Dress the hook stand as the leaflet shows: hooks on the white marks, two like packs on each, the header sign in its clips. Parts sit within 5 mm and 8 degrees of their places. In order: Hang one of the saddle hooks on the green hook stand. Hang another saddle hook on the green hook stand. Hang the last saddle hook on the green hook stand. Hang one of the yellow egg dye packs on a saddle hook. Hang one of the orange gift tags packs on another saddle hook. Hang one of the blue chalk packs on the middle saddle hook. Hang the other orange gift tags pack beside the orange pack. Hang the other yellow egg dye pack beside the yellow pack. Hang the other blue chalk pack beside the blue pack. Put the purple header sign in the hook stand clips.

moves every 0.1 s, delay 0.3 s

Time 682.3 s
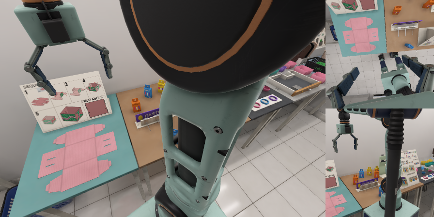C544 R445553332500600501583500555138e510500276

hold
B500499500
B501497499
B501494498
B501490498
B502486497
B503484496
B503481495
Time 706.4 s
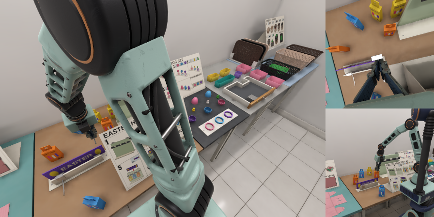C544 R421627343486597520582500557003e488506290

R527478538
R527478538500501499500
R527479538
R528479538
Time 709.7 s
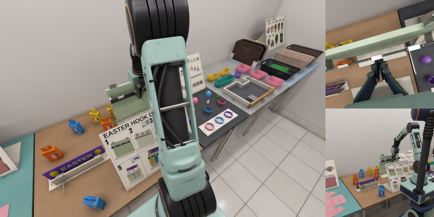C544 R467621405487597520583499556003e498513316

hold
hold
hold
hold
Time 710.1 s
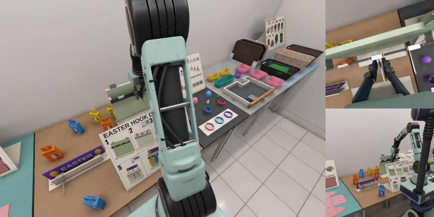C544 R467621405487597520583499556022e498513316

R502487498
R502474494
R495467484
R484470474
R473482465
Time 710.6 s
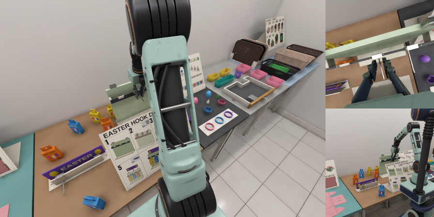C544 R468618404487597520583499556022e499512315

R466495461
R464505460499500500500
R464510459
R465512460
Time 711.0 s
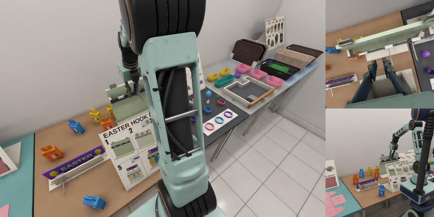C544 R459607392487597520583499556022e500507304

R466513460
R467515459
R467515459
R468516459
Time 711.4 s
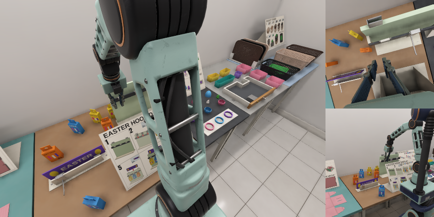C544 R444612374487597520583499556022e497505296

R468517458
R469517458
R470516458
R470516458
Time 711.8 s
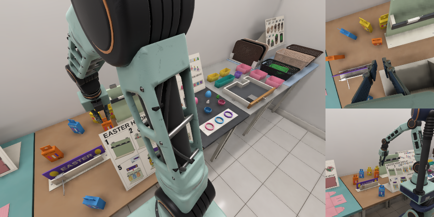C544 R429619356487597520583500556022e494505292

R470516457500500501500
R471517456
R472517457
R471517457
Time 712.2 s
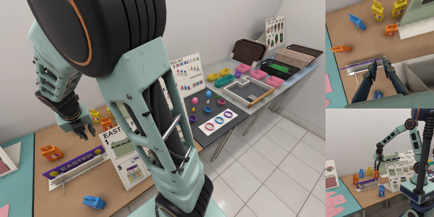C544 R416626337487597520583500556022e487506289

R471518457
R472519458
R472522459
R475528465
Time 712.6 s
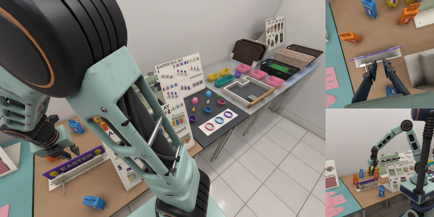C544 R403634318487597520583500556022e478509286

R479532473
R488527487
R495518498
R499510502500500501500
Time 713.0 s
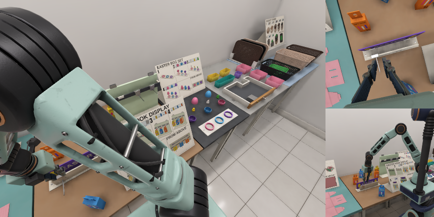C544 R391645301487597520583500556022e465515281

R500506501
hold
R500501500
hold
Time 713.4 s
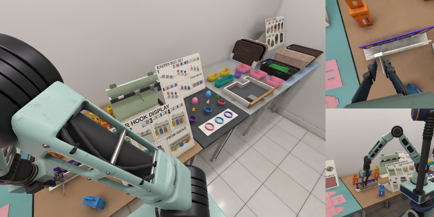C544 R389652299486597520583500556022e458520279

hold
hold
R499506501
R499513502
R498520503
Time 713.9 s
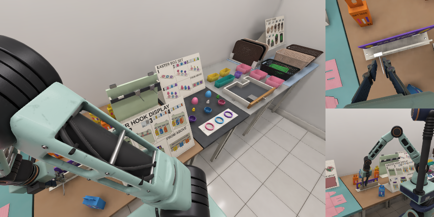C544 R389653299486597520583500556022e457520279

R498522504
R498517503
R499511501
R500505500
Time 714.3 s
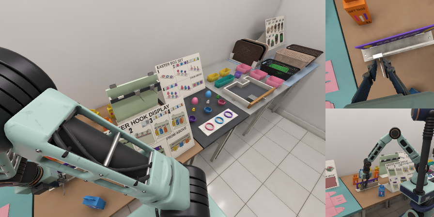C544 R388659300486597520583500556022e454523279

hold
hold
hold
R500500500500500500478
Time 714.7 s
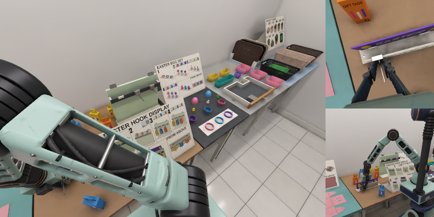C544 R388663301486597520583500556022e450526279

hold
hold
hold
hold
hold
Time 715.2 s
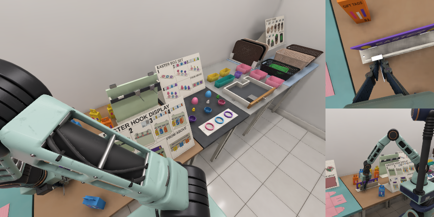C544 R388663301486597520583500556004e450526279

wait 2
R500490500
R500477501
R502464504
R506456510
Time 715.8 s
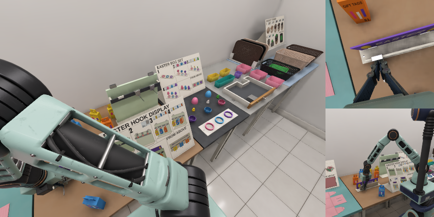C544 R388663301486597520583500556003e451526279

R512457522
R519464531
R523471537
R524473538
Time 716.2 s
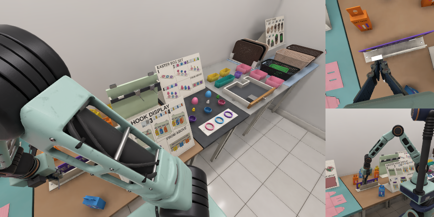C544 R390646304485597520583501556003e460519281

R525474539
R525475540
R526475540500500499500
R526475539
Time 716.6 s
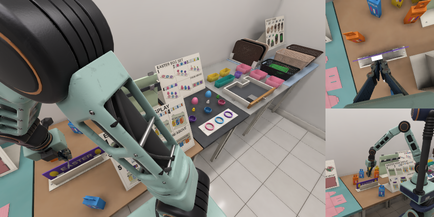C544 R400633320486597520583501556003e473511286

R526475539
R526476540
R526476540
R526477539
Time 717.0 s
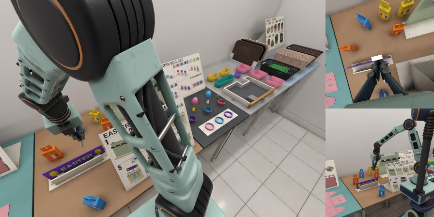C544 R411622338486597520583500556003e484507289

R527478540
R528479540
R528479541
R528481541
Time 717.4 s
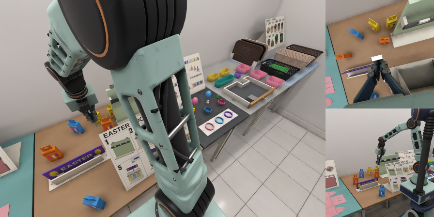C544 R423612355486597520583500556003e492505291

R529485542
R529491541
R528503540
R524515535
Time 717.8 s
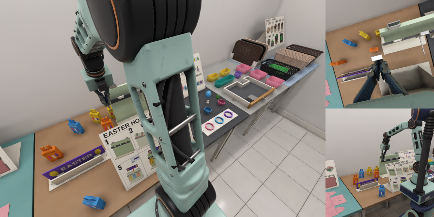C544 R436603373487597519583500556003e496505294

R514518520
R505514507
R500509500
R499506499
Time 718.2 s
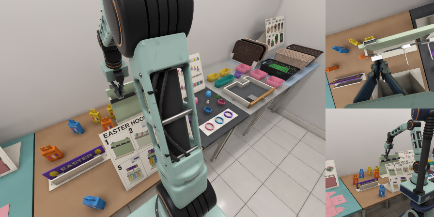C544 R447606389487597519583500556003e496507302

R500503500
hold
hold
hold
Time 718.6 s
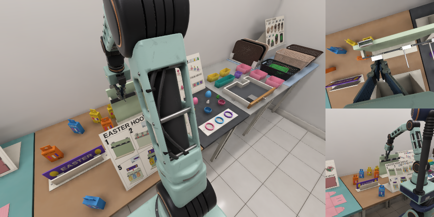C544 R447610390487597520583500556003e495508304

R499507502
R497513504
R497516505
R498515503500500500500
R500514501
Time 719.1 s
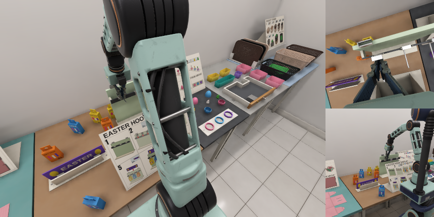C544 R447611390487597520583500556003e494509305

R500513500
R500511500
R500509500
R500505500
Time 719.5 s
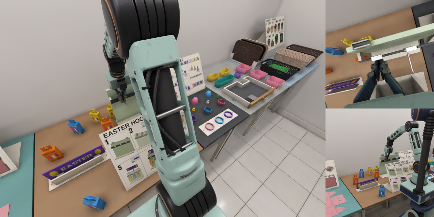C544 R446617391487597520583500556003e493511309

hold
hold
R500500500500500500500
hold
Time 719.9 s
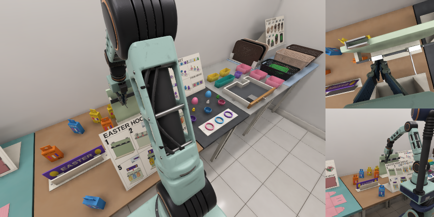C544 R446621391487597520583500556003e492511310

hold
hold
R500500500500500500516
hold
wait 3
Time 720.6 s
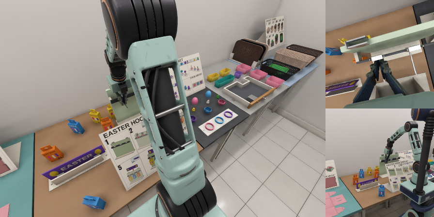C544 R446621391487597520583500556012e492511310

hold
R502489498499500500540
R502476495499501499540
R495465489500505500540
R484462484500510500540
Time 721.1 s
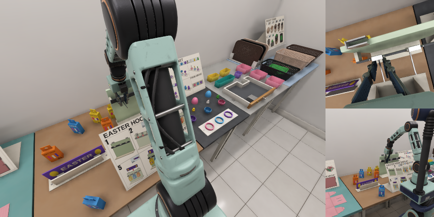C544 R447621391487597520583500556022e492511310

R470470481499513499537
R458482482499515499500
R451493487500516500500
R449501492500515500500
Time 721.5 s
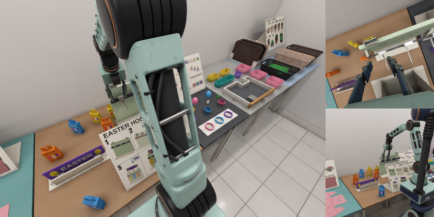C544 R442605386489597521588500547062e494508303

R449510499500515500500
R450517504500515501500
R453522509500515501500
R457526512500515501500
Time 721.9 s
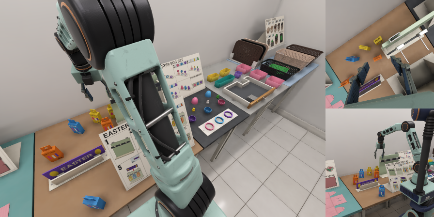C544 R421603381495597523597499525078e483511302

R462533515500515501500
R468538517500515501500
R477542517501514501500
R486542515501512501500
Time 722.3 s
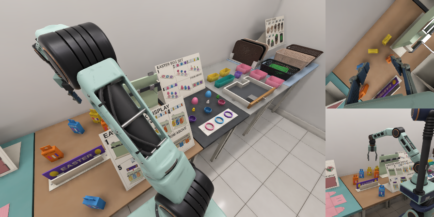C544 R401613385500597523600500501078e465524310

R494532510501507501500
R499519506
R501509503
R501505501500500501500
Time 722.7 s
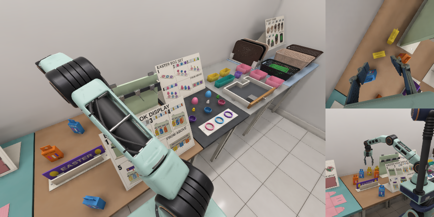C544 R392631392505597522598499481078e452542317

hold
hold
R500500500
hold
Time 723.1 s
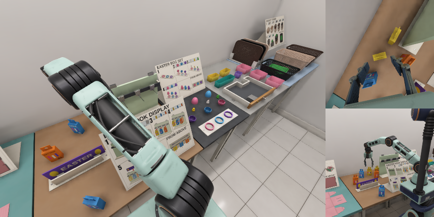C544 R392635393504597523598500481078e451545319

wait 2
R501511503501500499500
R502523506501501499500
R501532507
R502535508
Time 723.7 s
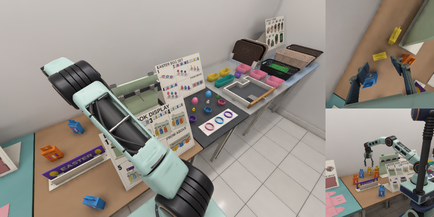C544 R392635393504597523598501481078e451545319

R502529507
R501520505
R500509502
hold
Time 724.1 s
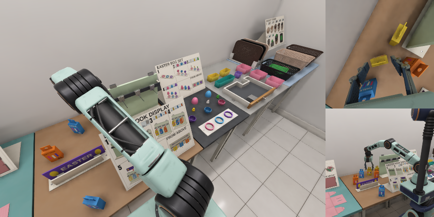C544 R393650396505597523598499480078e448552321

hold
hold
R500500500500500500471
hold
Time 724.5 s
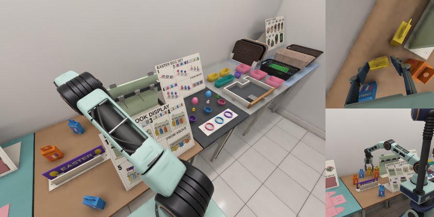C544 R393653397505597523598500480078e448555323

hold
hold
hold
hold
hold
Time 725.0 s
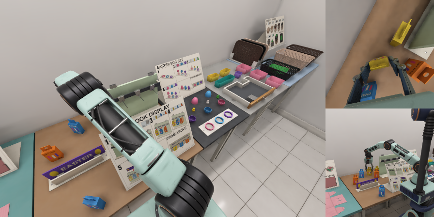C544 R393653397505597523598500480058e448555323

hold
R500489499
R500477496
R499466485
R500464473500499499500
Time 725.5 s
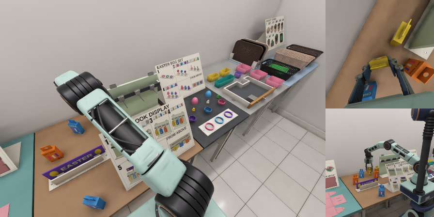C544 R393653397505597523598500480054e448555323

R502465463500496499500
R505471459500492499500
R511475459499489499500
R519478460499488499500
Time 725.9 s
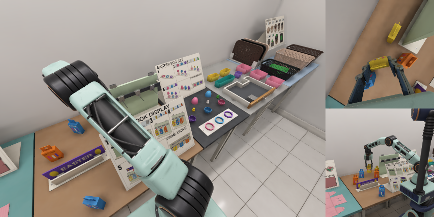C544 R393638388504597524598500481054e450544317

R529483465499487500500
R537488471499487499500
R544492479499488499500
R547496486499488499500
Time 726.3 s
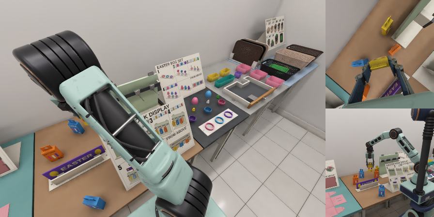C544 R399628371500597525600500498054e459526304

R550499492499487499500
R550501496499487499500
R550502500499488499500
R551503504499488499500
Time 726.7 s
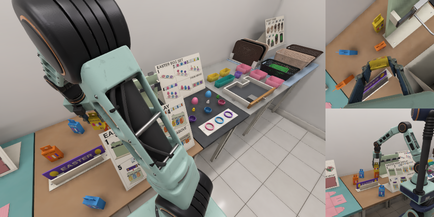C544 R419625362496597524598500518054e476512297

R550504508499487500500
R548505512500487500500
R542505518500488499500
R534505523500489499500
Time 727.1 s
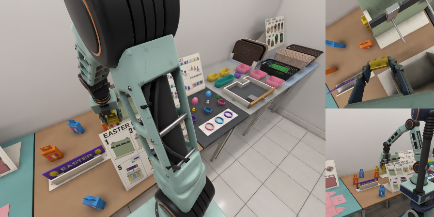C544 R441626363491597522593500537054e491506294

R518504521500492499500
R504502515500495499500
R497500508
R497499505501499500500
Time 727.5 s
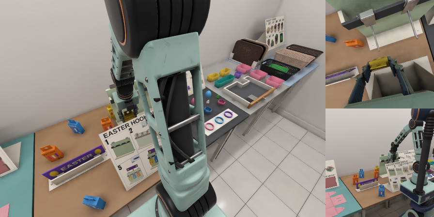C544 R458629371488597520585500553054e498505296

R499500502
hold
R500500500
hold
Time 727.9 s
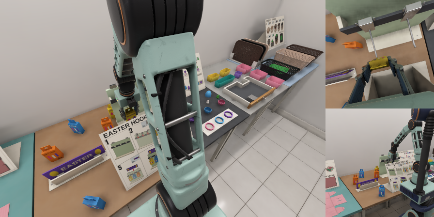C544 R458629374488597520583499556054e498506300

hold
R495501507
R491502514
R487503519
R486503521500500501500
R485502522
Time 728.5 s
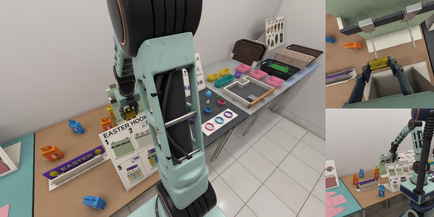C544 R457629376488597520583499556054e497506301

R485501523
R487502519
R491504514
R496502507
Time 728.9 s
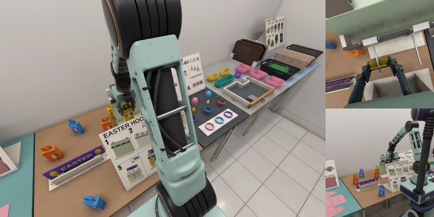C544 R451630385487597519583500556054e493510309

R499500502
hold
hold
R500500500500500500523
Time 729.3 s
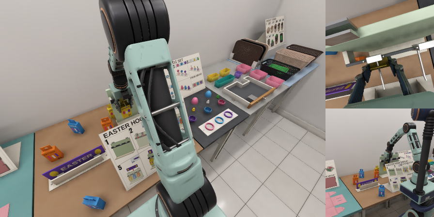C544 R447631391487597519583500556054e490514313

hold
hold
hold
hold
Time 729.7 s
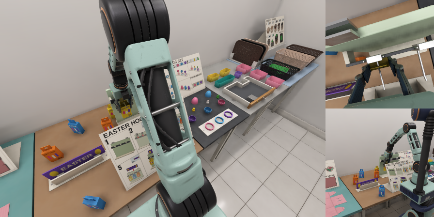C544 R447631391487597519583500556058e490514313

hold
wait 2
R501490498
R503478496
R505465493
